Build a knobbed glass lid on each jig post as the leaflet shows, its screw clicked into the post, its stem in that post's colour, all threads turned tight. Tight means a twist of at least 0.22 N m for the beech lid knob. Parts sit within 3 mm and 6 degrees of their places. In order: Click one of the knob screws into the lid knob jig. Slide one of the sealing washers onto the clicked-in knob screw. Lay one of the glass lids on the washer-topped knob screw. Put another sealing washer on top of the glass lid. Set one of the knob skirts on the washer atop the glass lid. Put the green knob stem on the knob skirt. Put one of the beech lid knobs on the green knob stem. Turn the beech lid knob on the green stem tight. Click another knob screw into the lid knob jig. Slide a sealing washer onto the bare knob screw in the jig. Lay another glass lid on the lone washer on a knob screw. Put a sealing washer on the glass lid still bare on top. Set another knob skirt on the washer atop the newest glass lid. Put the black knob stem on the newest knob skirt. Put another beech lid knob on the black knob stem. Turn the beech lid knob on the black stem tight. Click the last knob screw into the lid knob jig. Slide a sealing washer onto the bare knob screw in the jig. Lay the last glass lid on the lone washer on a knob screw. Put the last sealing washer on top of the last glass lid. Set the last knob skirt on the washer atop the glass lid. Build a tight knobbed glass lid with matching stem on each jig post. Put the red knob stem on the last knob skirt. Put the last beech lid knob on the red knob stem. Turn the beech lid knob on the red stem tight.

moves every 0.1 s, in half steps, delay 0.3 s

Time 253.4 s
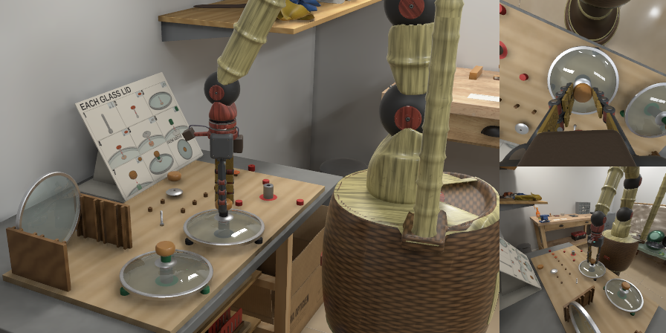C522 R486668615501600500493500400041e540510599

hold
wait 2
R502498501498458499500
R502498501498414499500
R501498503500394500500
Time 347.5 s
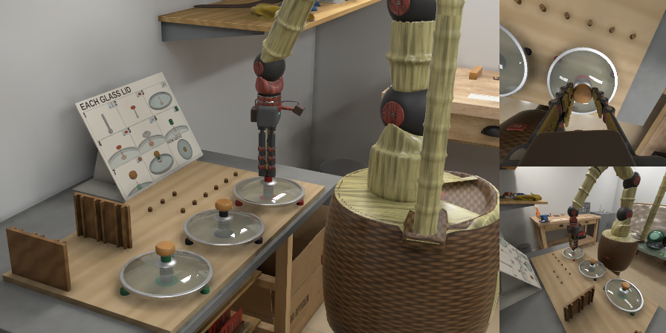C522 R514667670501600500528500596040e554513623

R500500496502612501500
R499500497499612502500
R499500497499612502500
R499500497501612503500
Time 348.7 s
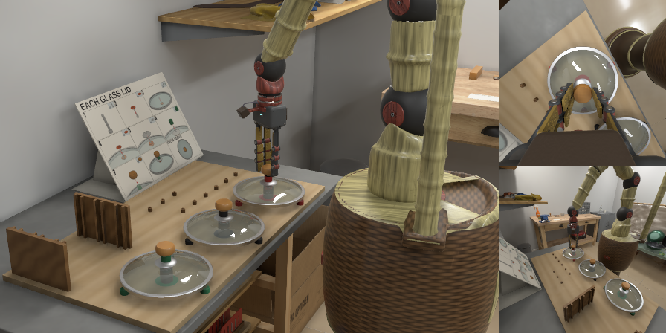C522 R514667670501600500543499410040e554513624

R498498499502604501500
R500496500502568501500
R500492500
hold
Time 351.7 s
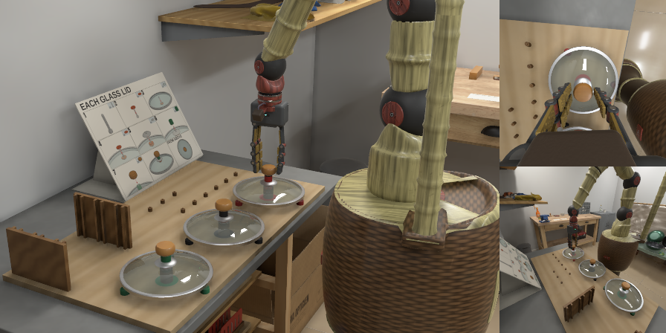C522 R514667670500600500596500474049e554512623

R501496498501392498500
R501496498501392498500
R501496498500392500500
R503498499500394500500
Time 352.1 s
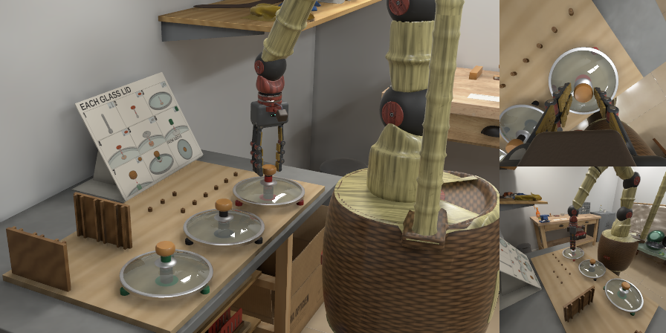C522 R514667670500600500587500550049e554513623

R503498499500394500500
R501496498500392500500
R501496498500392500500
R501496498500392500500
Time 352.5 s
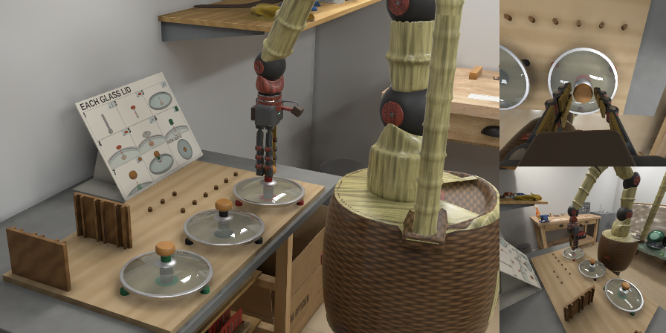C522 R514667670500600500527500596049e554512623

R503496499500394500500
R501496498500394500500
R501496498500392500500
R501498498500392500500
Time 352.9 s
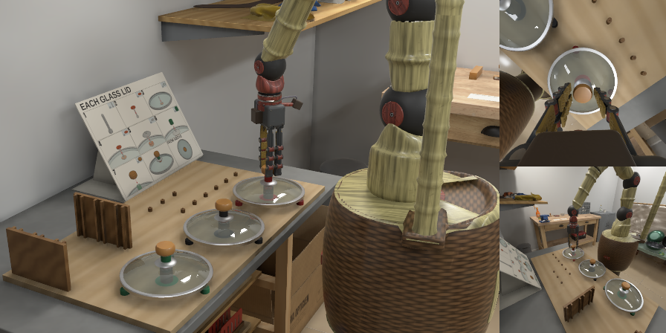C522 R514667670500600500451501587049e554512623

R503498499500392500500
R501496496500394500500
R501496496500394500500
R501496498500400500485
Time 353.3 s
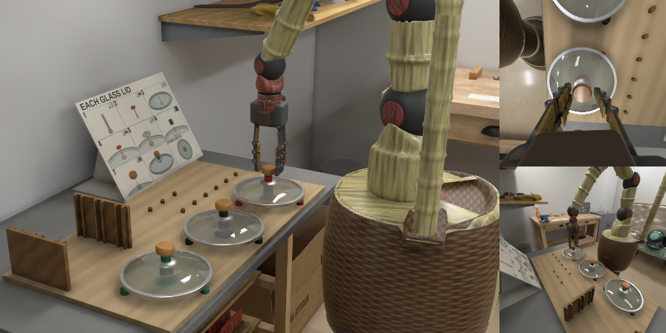C522 R514667670500600499402501517049e554513624

R503500499500436500500
R503500499500476500500
R505500498500496500500
hold
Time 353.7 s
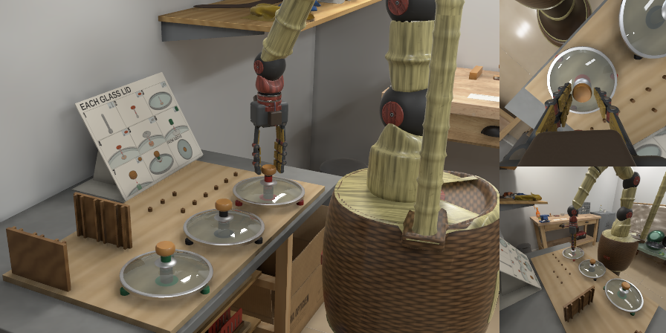C522 R514667670501600499410500456049e554512623

R503500497502508501500
R503500499502522501500
R503500499500558500494
R501500498500592500500
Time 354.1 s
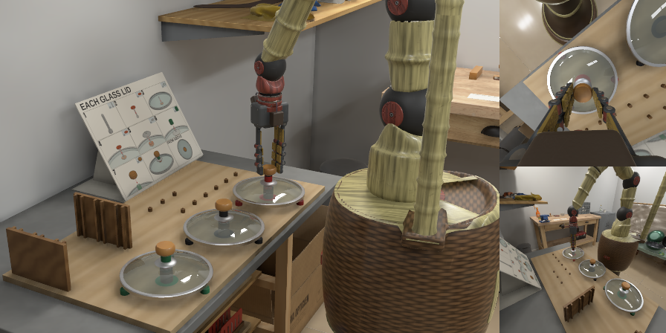C522 R514667670500600499412500452040e554513624

R501500498500612500500
R501500496500616500500
R501500498500616500500
R501500498500614500500
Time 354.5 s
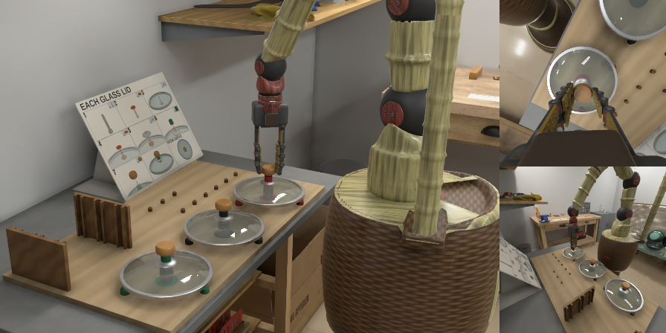C522 R514667670500600500400500509040e554513624

R501500498500614500500
R501500496502616501500
R501500496502616501500
R501500498500616500500
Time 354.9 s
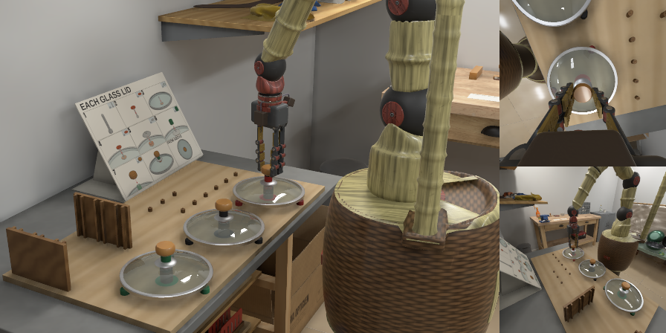C522 R514667670501600500431501572040e554513624

R501500498499616502500
R501500498502616501500
R501500498502616501500
R501500498500614500500
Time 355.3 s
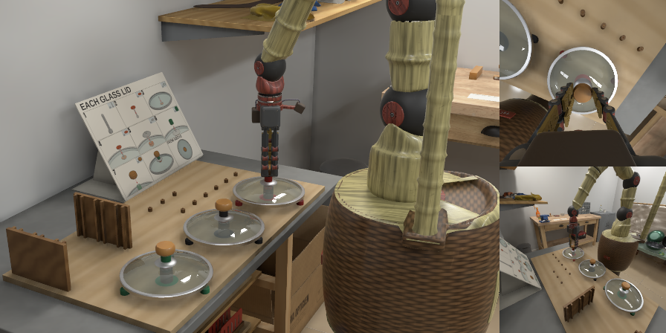C522 R514667670501600499507500600040e554513624

R501500498499614502500
R501500498502616501500
R501500498502616501500
R501498498502616501500
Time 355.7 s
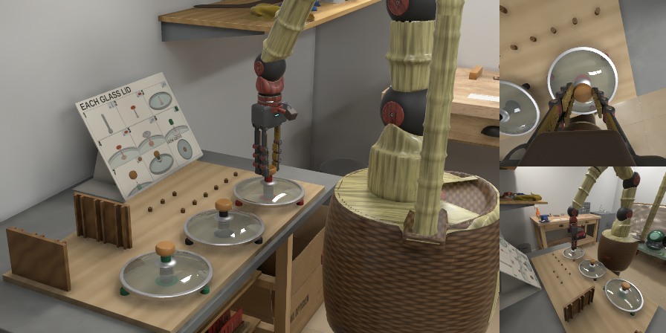C522 R514667670501600499578500563040e554513624

R501498498502616501500
R503498499502616501500
R503498499499614502500
R503498499499614502500
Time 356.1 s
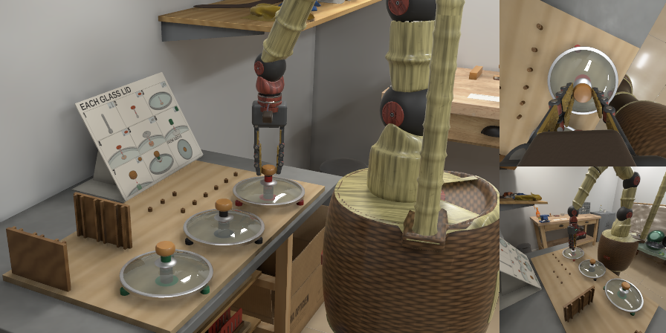C522 R514667670501600500599499484040e554513624

R501498498500614500500
R501498498503614499500
R501498498502612501500
R503498499502612501500
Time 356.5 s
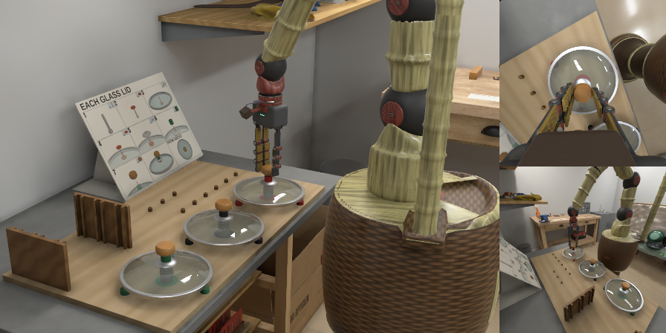C522 R514667670500600499546499411040e554513624

R503498499500614500500
R503498499500608500510
R503498499502568501509
R503498499502526501500
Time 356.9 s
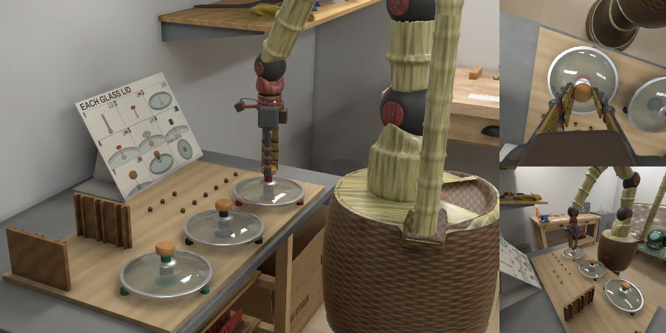C522 R514667670501600500476500403040e554513624

hold
hold
hold
hold
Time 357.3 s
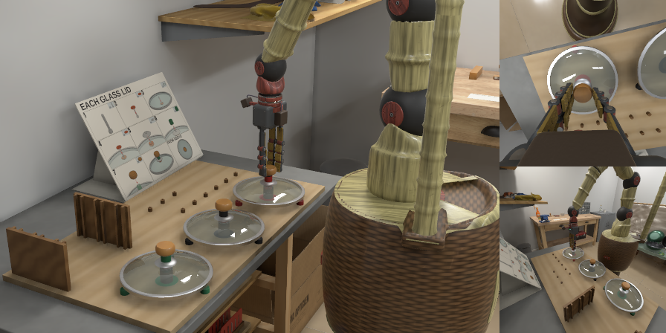C522 R514668670500600500439500421047e554513624

hold
R501496496500454500500
R501496498500406500500
R501496498500386500500
R501496498500386500500
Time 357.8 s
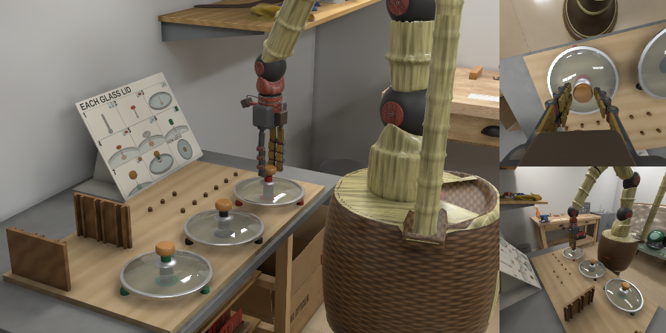C522 R514668670500600500439500421049e554513624

R503498499500386500500
R503498499500384500500
R501496496500384500500
R501496498501386498500
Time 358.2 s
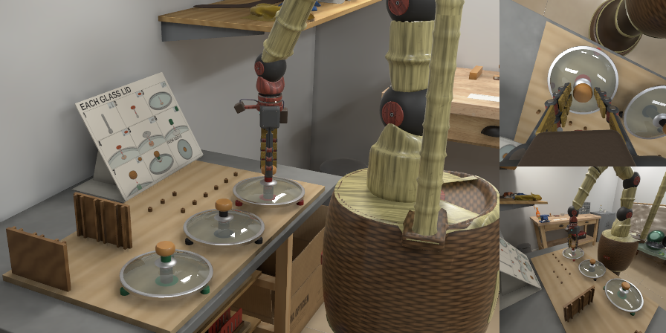C522 R514668670500600500509500400049e554513624

R501496498501386498500
R501498498498384499500
R503496499498384499500
R503496499500386500500
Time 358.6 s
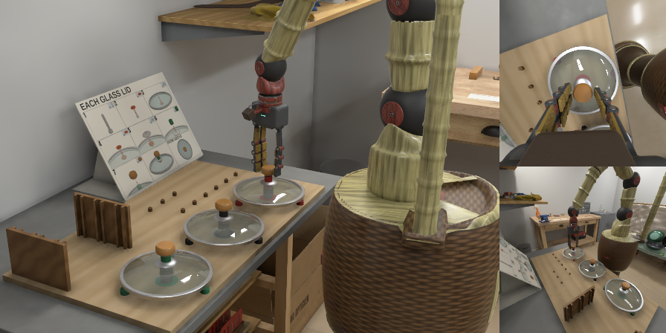C522 R514668670500600500580500440049e554513623

R503496499500386500500
R501498498500386500500
R501498498500384500500
R501498498500384500500
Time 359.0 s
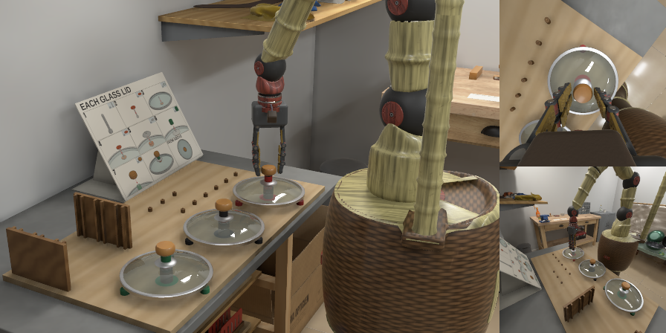C522 R514668670501600500596500529049e554513624

R501496498500386500500
R501496498500386500500
R501496496500386500500
R503498497500384500500
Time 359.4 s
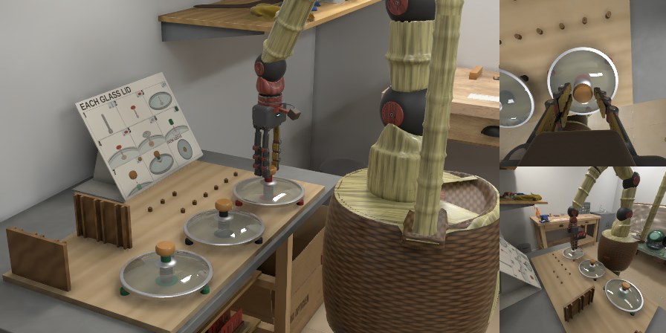C522 R514668670500600500551500586049e554513624

R503496499500384500500
R501496498500386500500
R501496498500386500500
R501498498500386500500
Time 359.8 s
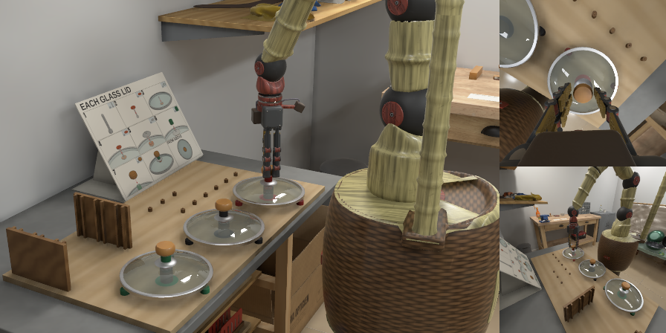C522 R514668670500600499471501596049e554513624

R501498498500384500500
R501496498500384500500
R501496498500386500500
R503496497500394500500
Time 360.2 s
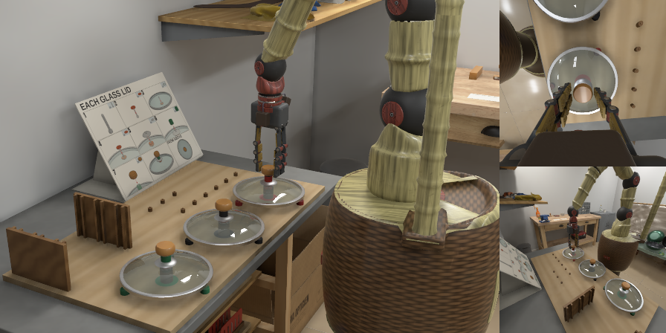C522 R514668670501600499409501542049e554513624

R503498497500432500500
R503498499500474500500
R501498498
R501496498502500501486
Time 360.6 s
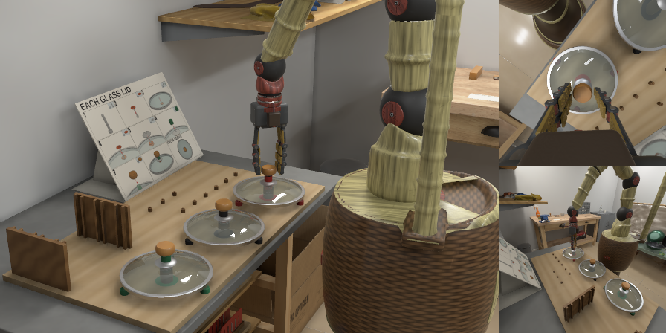C522 R514668670501600500407501463049e554513624

hold
hold
hold
hold
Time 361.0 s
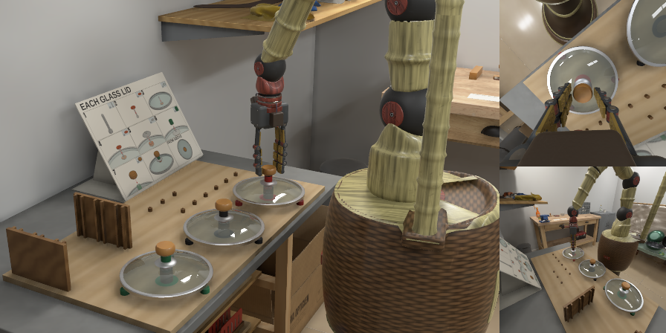C522 R514668670501600500412501452049e554513624

hold
hold
hold
R503498499500500500493
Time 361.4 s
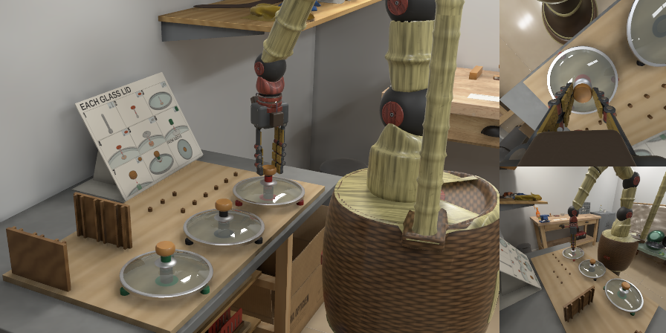C522 R514668670501600500412501452041e554513624

R503498499500500500504
R503498499500502500500
R503498499500508500500
R503500499500522500500
R501500498500556500500
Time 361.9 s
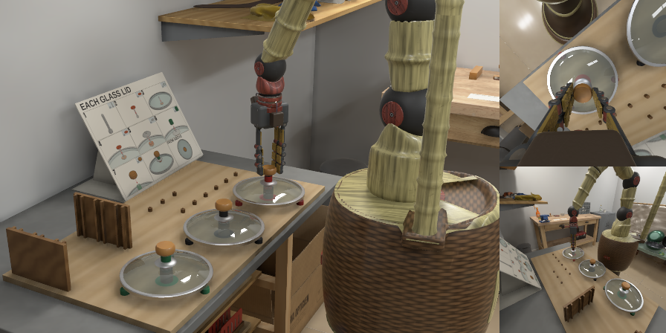C522 R514668670501600500412501452040e554513624

R501500498500592500500
R503500499500610500500
R503500499500614500500
R503500499502616501500
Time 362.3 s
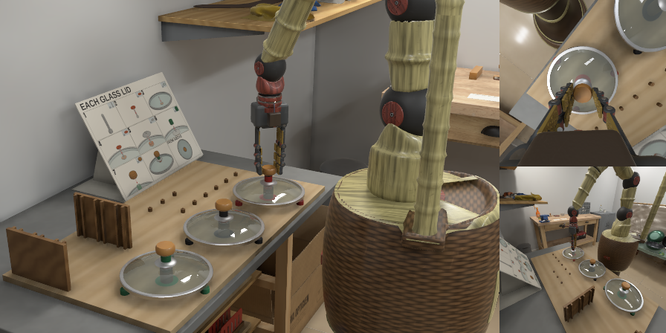C522 R514668670501600500402501479040e554513624

R501500498502616501500
R501500498502614501500
R501500498499614502500
R503500499499614502500
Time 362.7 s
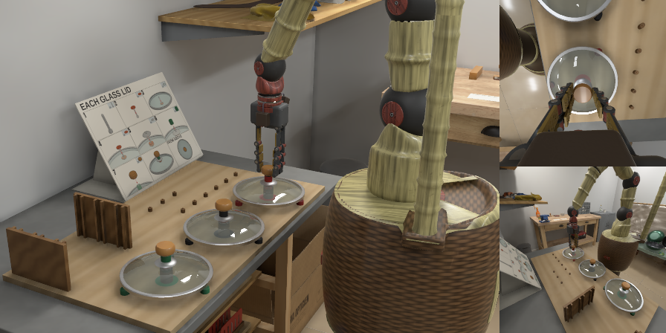C522 R514668670501600500418501558040e554513624

R503498499502616501500
R501498498502616501500
R501498498502614501500
R501498498500614500500
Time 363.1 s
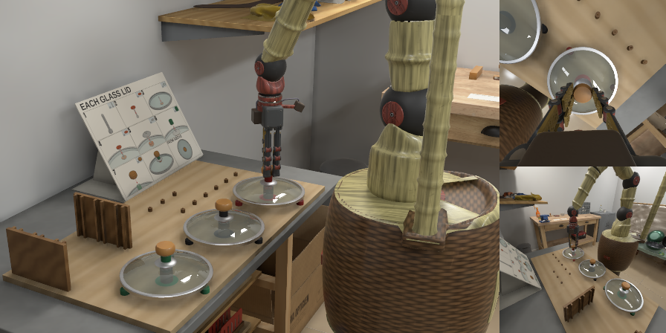C522 R514668670500600499486501599040e554513624

R501498498500614500500
R501498498502614501500
R501498498502614501500
R501498498502614501500
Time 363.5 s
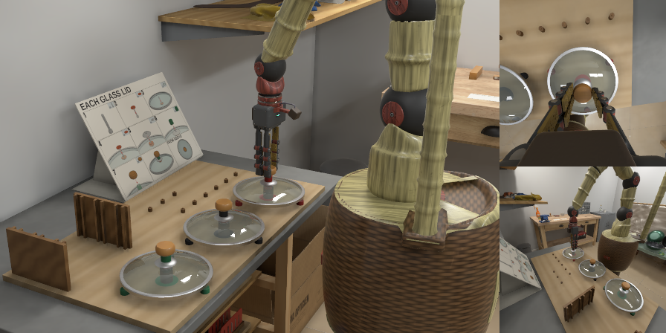C522 R514668670501600499565500576040e554513624

R501498498500614500500
R501498498500614500500
R501498498502614501500
R501498498502614501500
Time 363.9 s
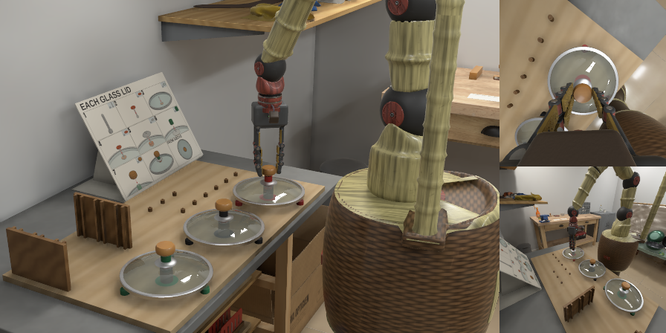C522 R514668670501600500600499504040e554513624

R501498498502614501500
R501498498500614500500
R501498498500612500500
R503498499502612501500
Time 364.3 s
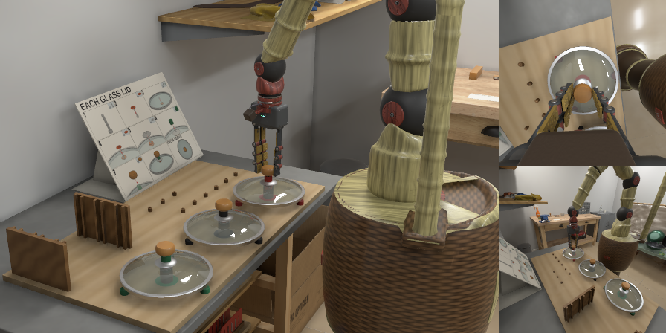C522 R514668670501600500571499429040e554513624

R503498499502614501500
R501498498502614501500
R501498498502606501510
R503498499502568501509
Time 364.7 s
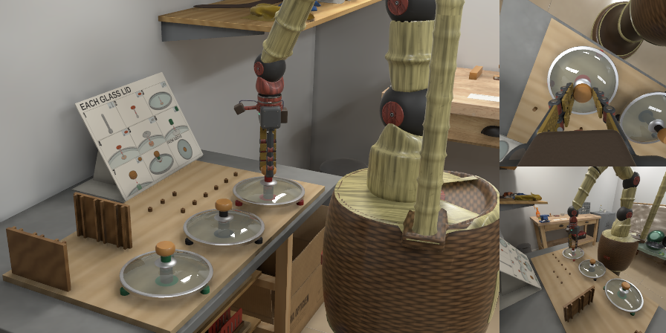C522 R514668670501600500496500400040e553513624

R503496499499526502500
hold
R501496498500500500500
hold
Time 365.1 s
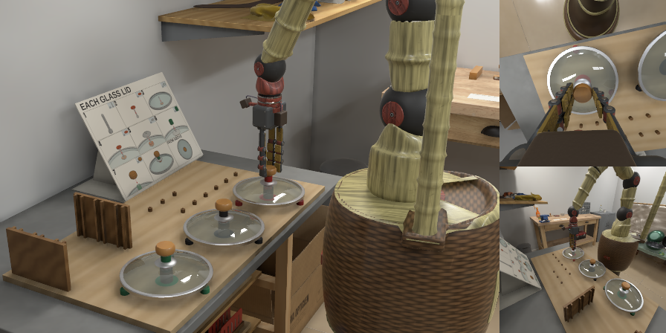C522 R514668670501600500439500420042e554513624

hold
hold
R503498499500454500500
R503498499500406500500
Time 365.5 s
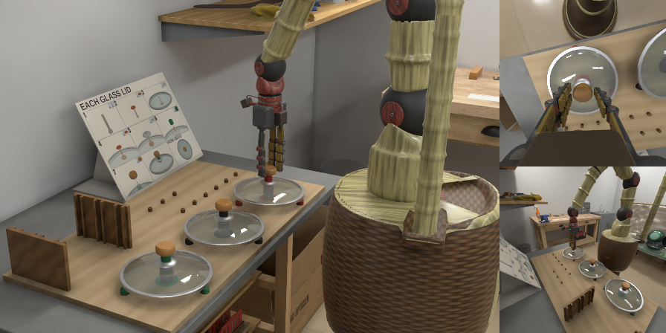C522 R514668670501600500439500421049e554513624

R501496498500386500500
R501496498500386500500
R501496498500384500500
R503498497500384500500
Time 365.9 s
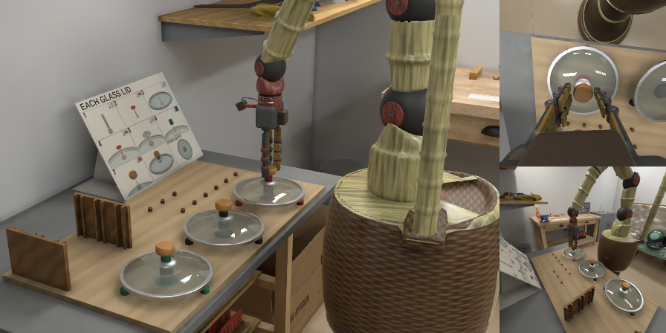C522 R514668670501600500478500403049e554513624

R503498497500386500500
R501496498500386500500
R500496500500384500500
R501496498500384500500
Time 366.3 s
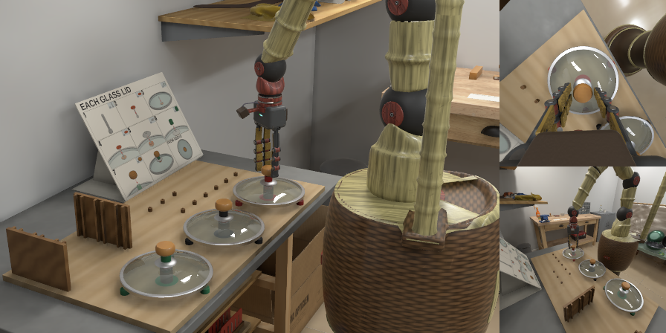C522 R514668670500600500557500418049e554513624

R503498499500386500500
R501496498500386500500
R501496498501386498500
R501496498501384498500
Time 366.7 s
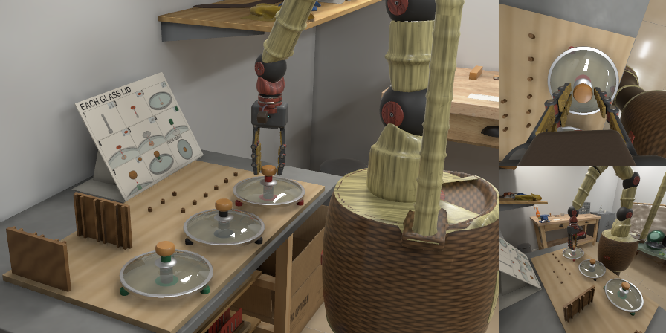C522 R514668670500600500599500488049e554513624

R503498499500384500500
R503498499500386500500
R503498499500386500500
R501496496500386500500
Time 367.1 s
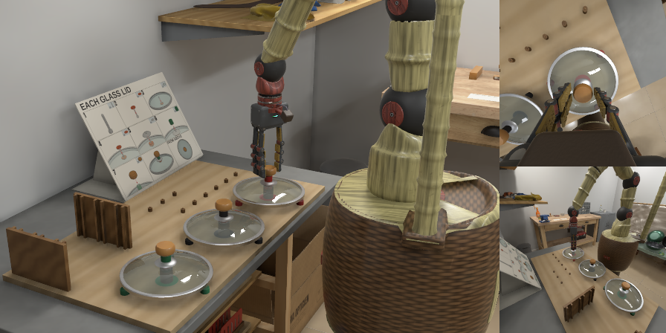C522 R514668670500600500568500573049e554513624

R501496498500386500500
R501496498501384498500
R501498498501384498500
R501498498500386500500
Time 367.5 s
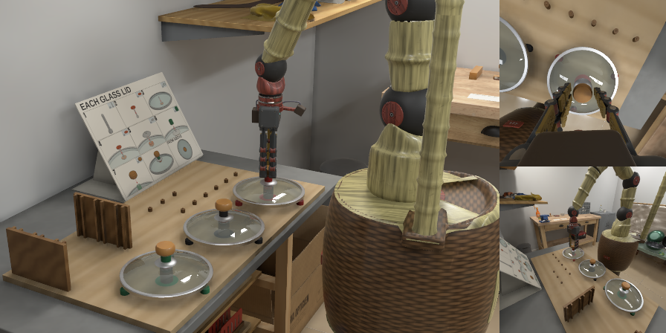C522 R514668670500600500502500600049e554513624

R501496498500386500500
R503496497500384500500
R501496496500384500500
R501498498500386500500
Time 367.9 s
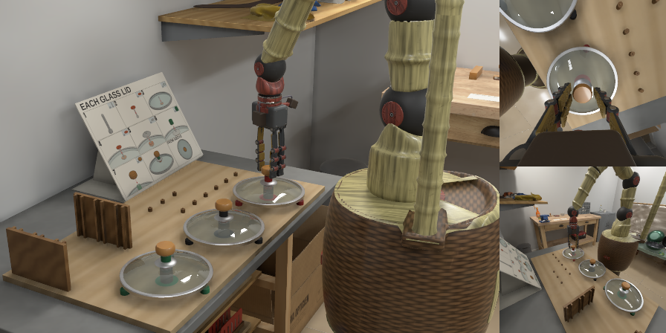C522 R514668670501600500420501560049e554513624

R501498498500386500500
R503498499500392500500
R503496499500432500500
R501496496500474500500
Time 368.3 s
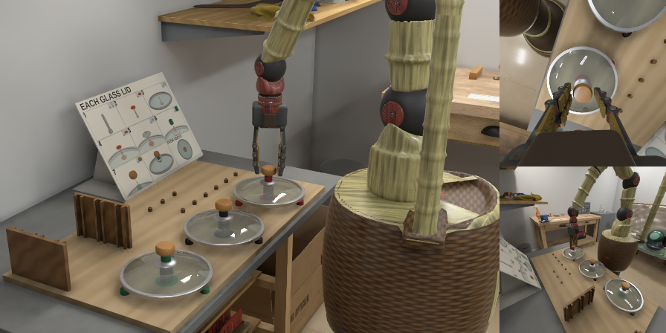C522 R514668670500600500400500491049e553513624

R501496496
R501496498500500500485
hold
R501498498
